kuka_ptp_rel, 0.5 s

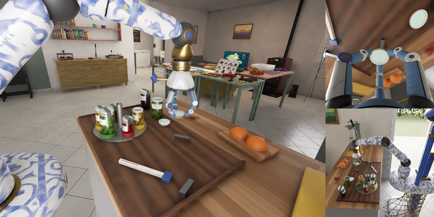R joints -14 38 -29 73 18 73 -27, 603 -34 136, 0 0 -100, 98 20 0, 41, tips 0 -29 146, 24 14 146, -25 14 146. Torso joints 570. Base. Camera 244 -432 366, 54 75 -38, 81 -58 3

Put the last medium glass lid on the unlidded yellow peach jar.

PTP_REL {A1 -15.43, A2 -5.96, A3 -2.99, A4 10.62, A5 -0.89, A6 -4.51, A7 16.67}
GRIP(26.1)
